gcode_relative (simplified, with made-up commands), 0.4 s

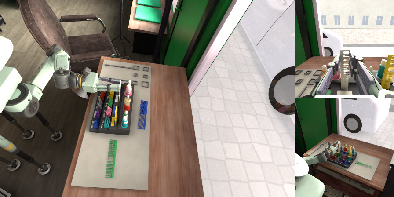R 698 59 184, 100 1 2, 1 -100 0, 24. Base. Camera 767 -429 798, 11 57 -81, 99 4 16

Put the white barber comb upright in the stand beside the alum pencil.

G91 G1 X0.0 Y0.2 Z-8.7 A0.0 B0.0 C0.0 S16.0
